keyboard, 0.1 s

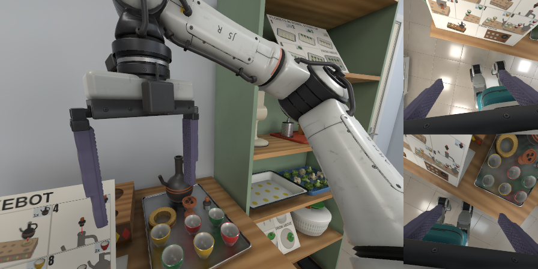R -74 134 207, 0 100 0, 74 0 67, 128. L -300 108 -10, 0 100 0, 74 0 67, 128. Base. Head -42 12. Camera 437, 0 21 98, 100 0 0

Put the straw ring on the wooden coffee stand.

B 0 0 -3.7
